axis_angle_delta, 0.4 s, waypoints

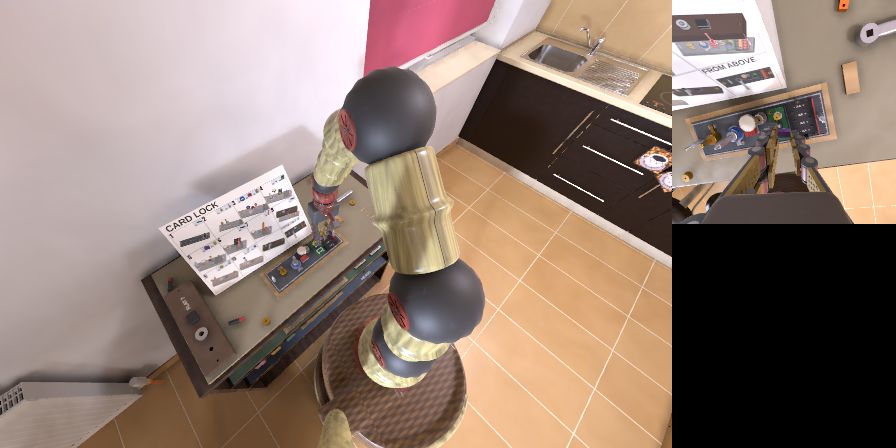R 462 -20 99, -4 13 -99, 1 -99 -13, 19. Base. Camera 35 158 901, 47 -26 -84, -49 -87 0

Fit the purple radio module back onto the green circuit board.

position: 5.7 -5.7 -0.3; rotation: 0.45 0.33 -0.83 26.5; gripper: 1.0
base: 0.0 0.0 0.0
